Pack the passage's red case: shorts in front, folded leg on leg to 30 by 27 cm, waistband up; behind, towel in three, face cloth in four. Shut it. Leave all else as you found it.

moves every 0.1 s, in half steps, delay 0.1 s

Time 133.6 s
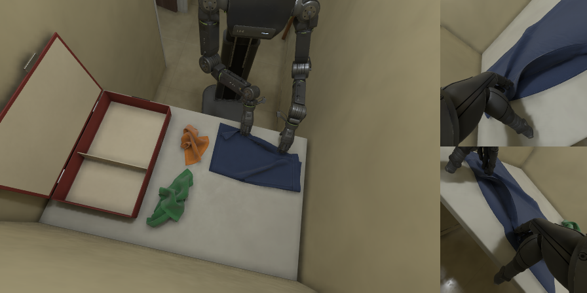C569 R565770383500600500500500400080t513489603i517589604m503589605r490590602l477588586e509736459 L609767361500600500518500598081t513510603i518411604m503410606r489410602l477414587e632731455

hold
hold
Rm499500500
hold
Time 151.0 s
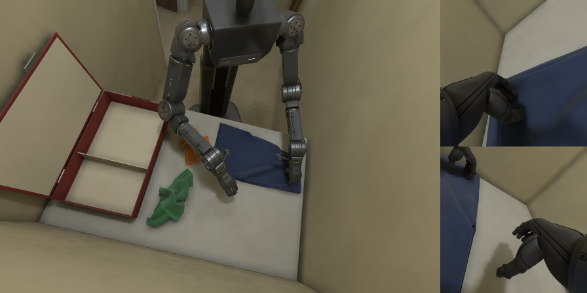C569 R537754299507599492568489427071t513498604i518581605m504581605r490581602l477582589e468720374 L615771313500600500475500597030t513482604i517439605m504440605r490438603l477436592e611724411

L506500489m500497501
L506500489i501500501
L506500489
L506500489m500496501
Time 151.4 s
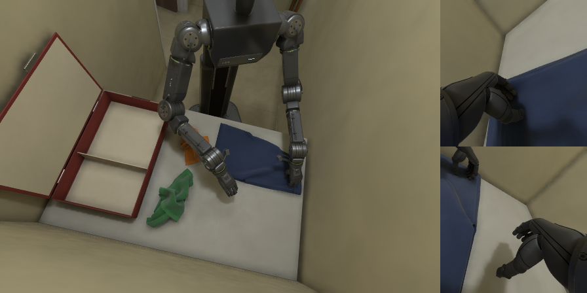C569 R537754299507599492568489427071t513498604i518581605m504581605r490581602l477582589e468720374 L616771311500600500475500597030t512482604i517439605m503440605r490438603l477436592e611722409

L504500489
Li500499500
hold
hold
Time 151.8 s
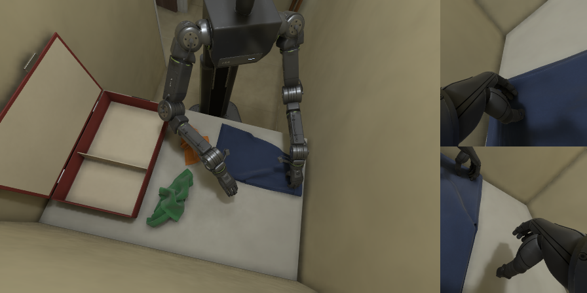C569 R537754299507599492568489427071t513498604i518581605m504581605r490581602l477582589e468720374 L617771309500600500475500597030t512482604i518440606m503439605r490438603l477436592e610721407

Lt501500500
Li500498500
L500498502i500498499
Le522488496
Le544476494
Li500501500e559466491
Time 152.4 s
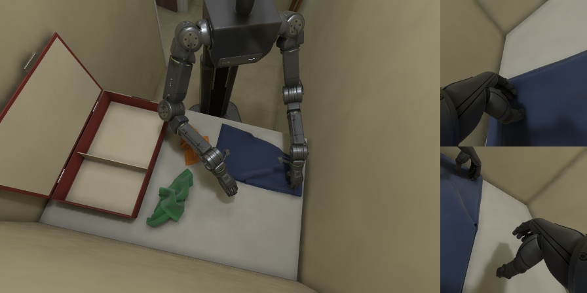C569 R537754298507599492568489427071t513498604i518581605m504581605r490581602l477582589e468720374 L617771309500600500475500597031t513482604i518438605m503439605r490438603l477436592e611721407

L500500502e561458488
Le558452485
Le554448482
Lm500499500e549446478
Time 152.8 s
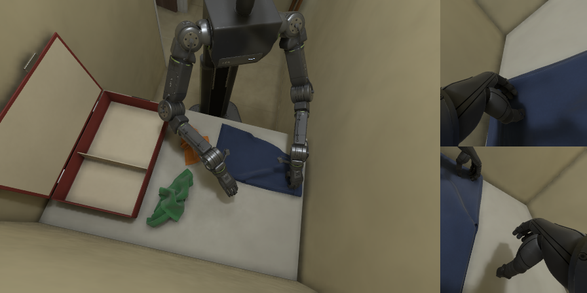C569 R537754298507599492568489427071t513498604i518581605m504581605r490581602l477582589e468720374 L616771309501600499475501597031t513482604i518439605m503438606r490438603l477436592e620715406

Lt500502500i500498500m501497500r500499500l500499500e542444476
L503494504t499509500i500493500m501491499r500493500l500495500
L503486504t500516499i500487500m501484499r500488500l500488500e522470490
L499478504500498500500t500520499i500484500m500478498r500486500l500485498e515482495
